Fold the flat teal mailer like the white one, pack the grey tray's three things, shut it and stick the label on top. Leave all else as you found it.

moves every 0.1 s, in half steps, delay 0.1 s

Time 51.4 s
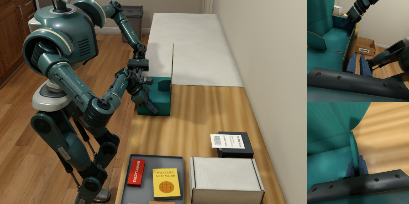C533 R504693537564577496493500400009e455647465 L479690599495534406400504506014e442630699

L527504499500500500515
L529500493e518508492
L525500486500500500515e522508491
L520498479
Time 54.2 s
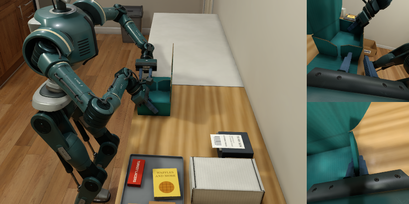C533 R504693537564577496493500400009e455647465 L489686595495535406400502506035e447632697

L500500500
hold
hold
R499500498504500499500 L518494528506500500485
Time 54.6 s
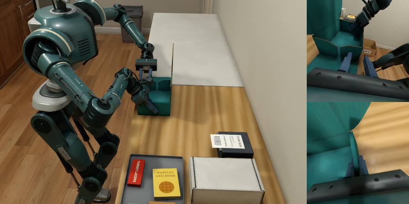C533 R504693537564577496493500400009e455647465 L489686595495535406400502506035e447632697

R501500497508500499500 L538488557514502498500
R501500496512500498500 L553478577522502495500
R501500496516500497500 L557474584523500494500
R499500496516500497500 L559472590525500494500
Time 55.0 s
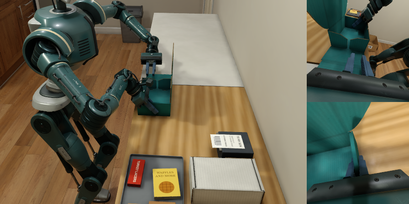C533 R504693536565576502493508401009e452647462 L499682610496547412400504507020e445626699

R499500496516500499500 L557476591523500494500
R501500496515500499500 L553492584520500496500
R501500497512500498500 L546514571516500497500
L528546546510502499500
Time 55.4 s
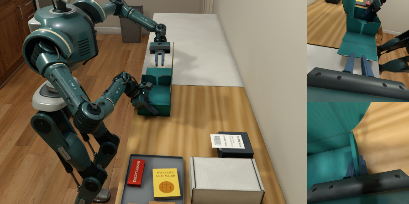C533 R504693535565576509493518402009e448647459 L509680626497559419401506508020e444624699

R500500500 L510568518e520518489
L499560498e516516491
L499536490e511510494
L499514490
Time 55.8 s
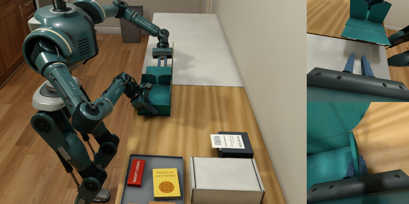C533 R504693536565575510493519402009e447647458 L511691629497561421401506509020e448627697

L501502496
hold
hold
L498508467
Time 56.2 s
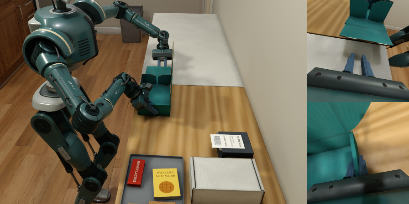C533 R504693535565575510493519402009e447647458 L511692628497561421401506509020e449628697

L496514436
L494512430
R501500502497500499500 L496504449497500499500
R501500502489500499500 L496496470492500501500
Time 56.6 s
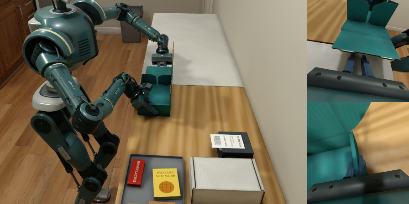C533 R504693535565575510493519402009e447647458 L510694617497561421401507509020e452630695

R501500504484500501500 L499488485485500501500
R502500506482500502500 L501486491480500498500
R500500506479500501500 L499482492480502492500
R499500504484500501500 L498478492484514476500
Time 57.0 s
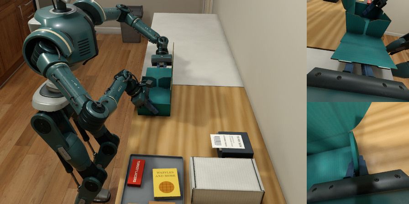C533 R504693537564576500493506400009e453648463 L510692613498551414401510508020e452632695

R501500502487500500500 L496474493489528459506
R500502500492500501500 L493470485492536444500
L491466471495538432518
R499502498 L488470458496540423500
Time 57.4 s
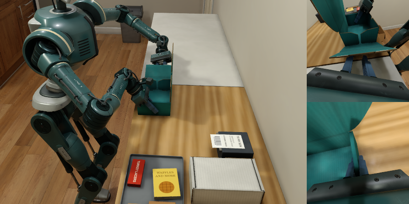C533 R504693537564576496494501400009e454648465 L509686611496546411412541526030e451633695

L489476447498542417515e506498498
L491486435502542417500
L498494429510540423506
L502498430520538432500
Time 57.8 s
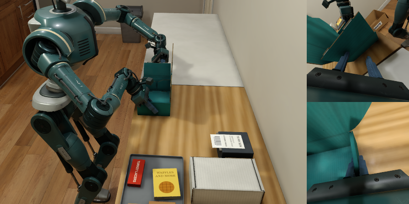C533 R504693537564577496494500400009e454648465 L507682599498549413460580546053e452633694

L507498437528534444500
L506500448532530456500
L503506453534526468511
L500516462534514482500
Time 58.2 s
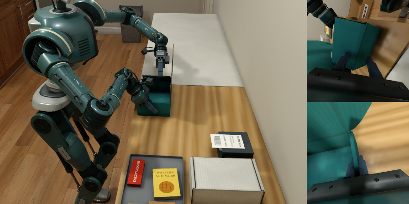C533 R504693536564577495493499400009e454648465 L508681587500566425505575566057e461634689

L501526477537502492503
L501530489539496491500
L504532494540494487494
L504532499537492477500
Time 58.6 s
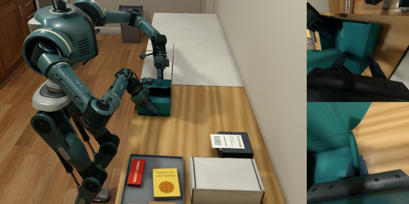C533 R504693536564577495493499400009e455648465 L508686582505583445513554583065e471634681

L503530503536490467488
L502524506534490457500
L502520506532488451490
L501516508532484451490
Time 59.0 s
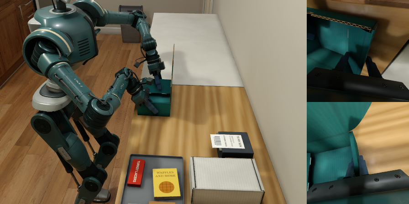C533 R504693537563577495493499400009e455648465 L509691583532590469517527595046e477634675

L496508508529482459490
L497502509525484467490
L496496508518486473490
R501500502 L497498509510492484490
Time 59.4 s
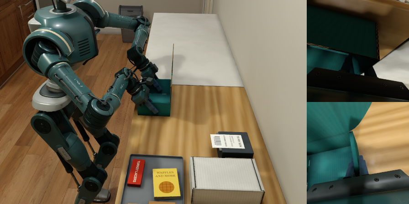C533 R504693537564577496494500400009e455648465 L509692585559580492510503599028e482640665

L499500509504498492490
L500504513501500497490
L500504513504500499490
L501504508504500501490
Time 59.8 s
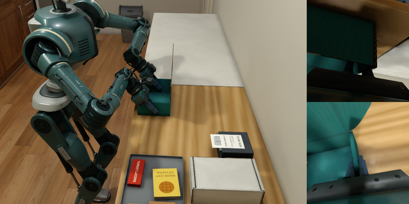C533 R504693537564577496494500400009e454648465 L509692587564577493508502600018e482641664

L501502504504500501492
L501502502504500501493
L500502500503500501495
hold
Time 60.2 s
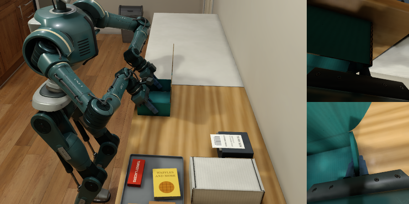C533 R504693537563577496493500400009e455648465 L509692587564576494508501600009e482641665

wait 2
L499508498500500500507
L499516498
L499522498
L500530500
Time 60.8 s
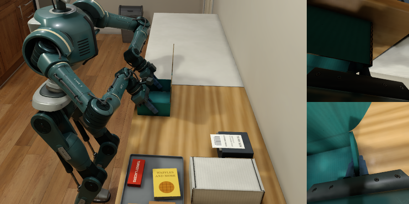C533 R504693537563577495493500400009e455648465 L509692587564577494508501600008e482641665

L500536500
L500536500
hold
hold
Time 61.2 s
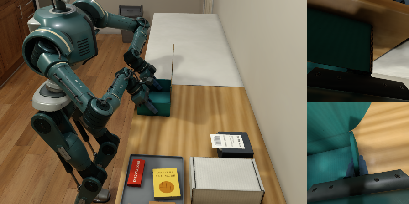C533 R504693537563577495493500400009e455648465 L509693587564577494508501600010e482641665

L500528500
hold
L500530500
L500536500
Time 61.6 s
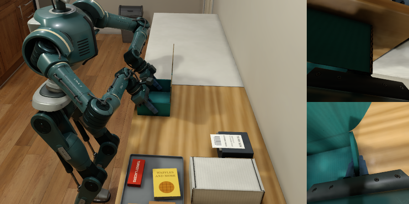C533 R504693537563577495493500400009e455648465 L509693587564577494508501600009e482642665

L500542500502500499511
hold
L500540500
hold
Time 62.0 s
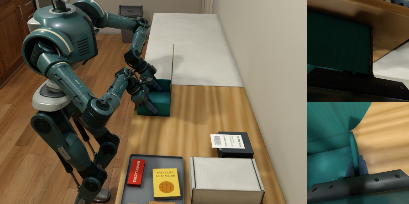C533 R504693537563577495493500400009e455648465 L508694587562578494508501600020e482641665

L503536501502498493500
L503538501
L504540501
hold
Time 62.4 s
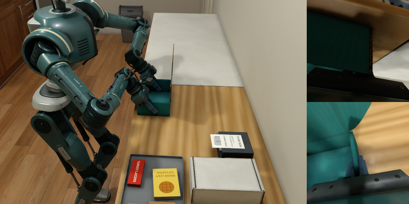C533 R504693537563577495493500400009e455648465 L508695587561579494508502600020e481641665

hold
R504502499500500500500 L504502501500500500500
hold
L508500499
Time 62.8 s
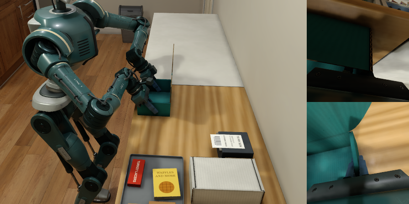C533 R504693537563577496493500400009e455648465 L508695587557582493509502600020e482640666

hold
hold
hold
R500502500
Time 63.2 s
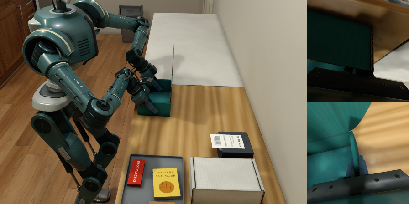C533 R504693537563577496493500400009e455648465 L509694587559580493509502600020e482641665

L498504501
hold
hold
R500502500500500500521 L498504501499500498510
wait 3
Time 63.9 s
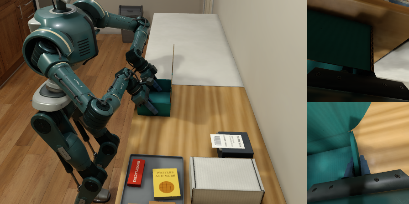C533 R504694537563577496493500400019e454648465 L509694587560580493509502600030e482641665

hold
hold
R500484500 L498490501
R500454500 L498468501
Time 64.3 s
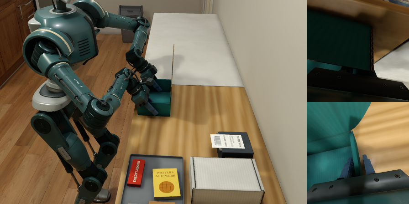C533 R504693537563577495493500400030e454648465 L509694587560580493509502600030e482641665

R499430490497494503540 L500438500499498498500
R495420472492484509540 L499420503499498503500
R488434445486468515540e469432437 L499420509488490514500
R481464416480450521540e434422414 L497432522472480530500
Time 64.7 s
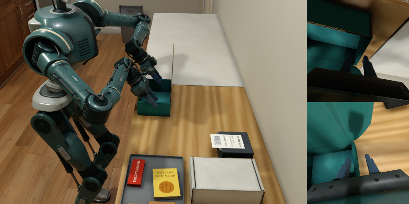C533 R503679533560580498502496400048e455641462 L508681587558581493508504600030e483636666

R475488397476438525540 L494450532461472542500
R473496391475434527538 L492464534459470547500
R481496390475436527500 L494470532457470550500
R497496389475438525500 L494472532457470550500
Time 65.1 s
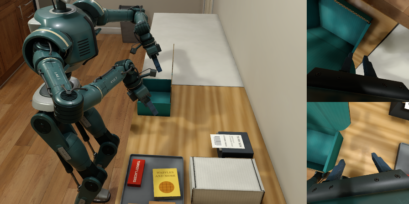C533 R498676511544590506546483413084e438627445 L507671594534591479483529594030e476629678

R508498390476440525500 L494470532457470550500
R516500387476442525500 L495468529457470550500
R520498386476442523500 L497466528457470550500
R520498388476442523500 L497466530457470548500
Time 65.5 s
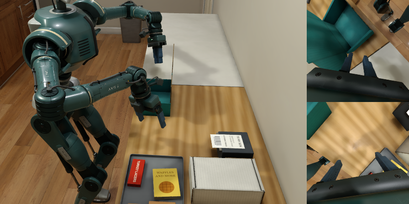C533 R501675487524597505580483443099e427621439 L506664601508589454450543575030e464626689

R520498388476442523500 L499464528457470548500
R521498386474442523500e523484507 L504466524459470549500
R521498386476446523500 L516470516459470549500
R523500385479450520500 L527474506457470550500
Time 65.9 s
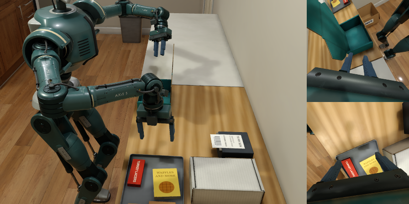C533 R505675463508600495598492484099e429619440 L507657606493571430421539547030e455625694

R524506387483462514500 L539478498457470550500
R524514393490480508500 L551480489457470548500
R522518406 L554484486460472545500
R519516429496498501500 L548486486465476541500
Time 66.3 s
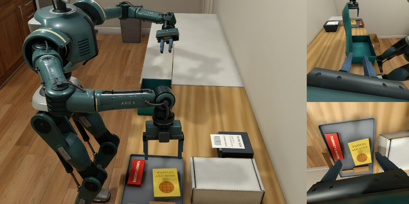C533 R511677438500599487600501506099e435619443 L517652605491538408402514516030e457630693

R512510454 L535490491476482529500
R504504480 L518496496488490514500
hold
R500500500499500498500
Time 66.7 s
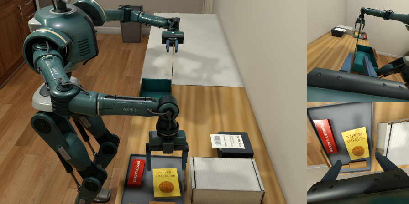C533 R512678432500599486600501506099e437619443 L522650604494526404400501507030e458633691

hold
hold
hold
R499518511500500500497 L501506479501500502500
R499536523500500500496 L502512455500500506500
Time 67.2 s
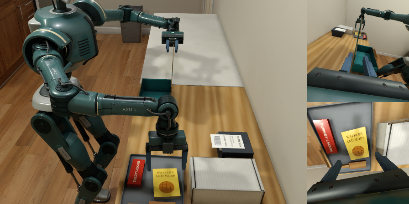C533 R512678432501599486600500506099e437619443 L522650604494526404400501507030e458633691

R500552534 L501518432e532514475
R499560534500502500500 L498522423e533514472
R498562526 L496522423500500500500
R498558513 L495520432
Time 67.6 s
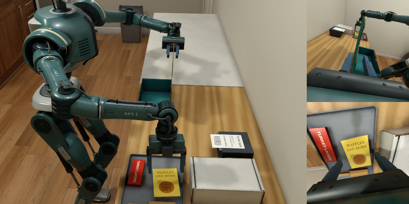C533 R512687438501599486600500506095e437623444 L522654592493526404400499507030e464635687

R500544506 L497514446
R501530502 L496510463
R500516500 L498504482
hold
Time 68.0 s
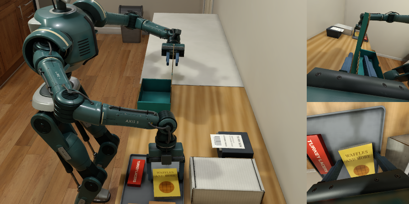C533 R512697440500599486600500505095e438626445 L521657580493526404400498507030e468639682

L500500500
hold
R500500500500500500497 L500500500500500500497
L500500500500500500496
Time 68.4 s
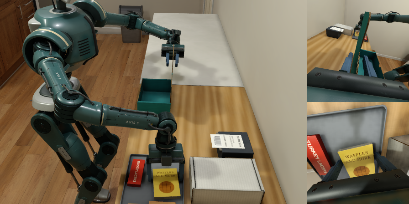C533 R512698440500599486600500506095e438627445 L521657579493526404400498507029e468639682

R500500500500500500497 L500500500500500500497
hold
R500500500500500500497 L500500500500500500497
hold
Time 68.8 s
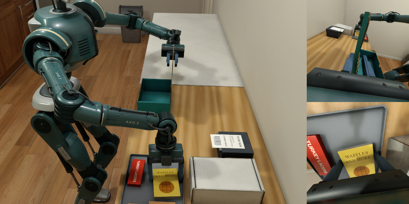C533 R512698440500599486600500506087e438627445 L521657579493526404400498507021e468639682

R500500500500500500497 L500500500500500500497
hold
L500500500500500500497
hold
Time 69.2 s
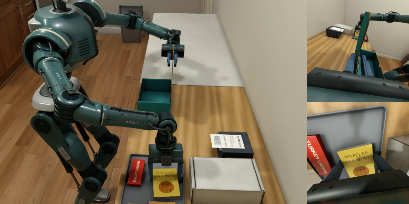C533 R512698440500599486600500506085e438627445 L521657579493526404400498507015e468639682

L500500500500500500497
hold
L500500500500500500497
hold
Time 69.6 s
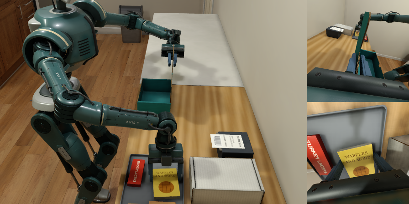C533 R512698440500599486600500506085e438627445 L521657579493526404400498507009e468639682

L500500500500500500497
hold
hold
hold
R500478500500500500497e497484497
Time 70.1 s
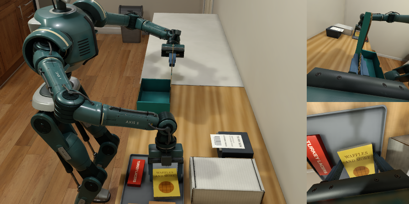C533 R512698440500599486600500506085e438627445 L521657579493526404400498507003e468639682

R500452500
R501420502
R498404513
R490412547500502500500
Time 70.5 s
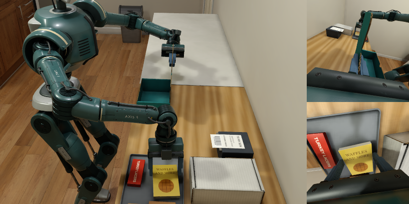C533 R512689440501599486600500506085e437622444 L521657579493526404400498507003e468639682

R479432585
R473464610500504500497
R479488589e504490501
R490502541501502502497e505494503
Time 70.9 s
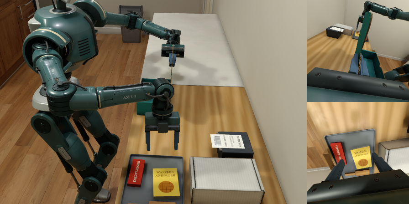C533 R508674455501599485600499504080e435618442 L521657579493526404400498507003e468639682

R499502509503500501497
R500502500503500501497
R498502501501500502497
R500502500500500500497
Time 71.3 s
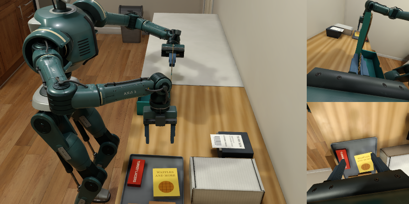C533 R507674460500599486600500503073e436618443 L521657579493526404400498507003e468639682

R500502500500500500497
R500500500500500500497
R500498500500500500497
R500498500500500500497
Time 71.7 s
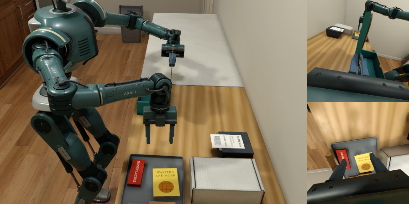C533 R507674460500599486600500503068e435618443 L521657579493526404400498507003e468639682

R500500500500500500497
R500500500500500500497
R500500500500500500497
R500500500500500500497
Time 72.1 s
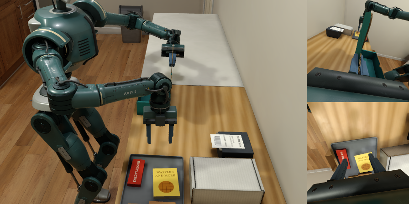C533 R507674460500599486600500503062e435618443 L521657579493526404400498507003e468639682

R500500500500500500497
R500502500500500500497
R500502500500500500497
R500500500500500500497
